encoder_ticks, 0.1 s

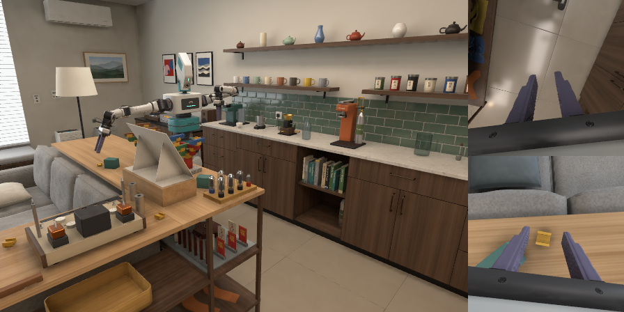R joints 109 108 -101 63 -119 81 62, 158 -869 115, -8 -40 -91, -97 26 -3, 58. L joints 111 38 -88 114 -69 97 -81, 370 130 239, 0 0 -100, -36 93 0, 32. Torso joints 408. Base. Camera 2192 -1719 661, -64 72 -28, 75 66 0
3292,3275,900,2764,697,2970,2748,58,3311,2481,1049,3349,1267,3149,1126,32,408,0,0,2048

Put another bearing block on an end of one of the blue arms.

3287,3255,831,2741,716,2936,2801,58,3310,2481,1048,3349,1266,3148,1126,32,409,0,0,2048
